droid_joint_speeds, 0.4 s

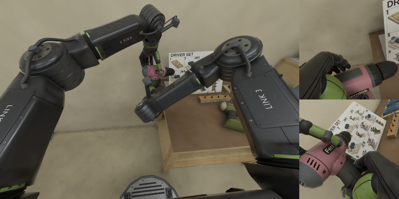R joints 109 9 -125 115 -143 102 38, 545 -59 199, 91 29 -28, 28 -96 -8, 15, tips 15 30 122, 16 65 124, 4 54 125, -12 53 120, -28 57 108. L joints 107 -2 -86 58 -98 89 -95, 568 -83 273, -18 -27 -95, -90 -34 27, 73, tips 15 -4 125, 21 -91 126, 4 -93 125, -12 -93 122, -28 -95 107. Torso joints 369. Base. Camera 106 -9 540, 70 -6 -71, -9 -100 0

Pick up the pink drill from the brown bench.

[0.00, 0.00, 0.00, 0.00, 0.00, 0.01, 0.00, 1.00, 0.000, 0.000, 0.000, 0.000, 0.000, 0.000, 0.000, 0.000, 0.000, 0.000, 0.000, 0.000, 0.002, 0.004, 0.000, -0.03, 0.00, -0.02, 0.04, -0.02, -0.02, 0.04, 0.21, 0.000, 0.008, -0.001, 0.002, -0.004, -0.001, 0.000, 0.000, 0.000, 0.000, 0.000, 0.000, 0.000, 0.000, 0.000, 0.000, 0.000, 0.000, 0.000]
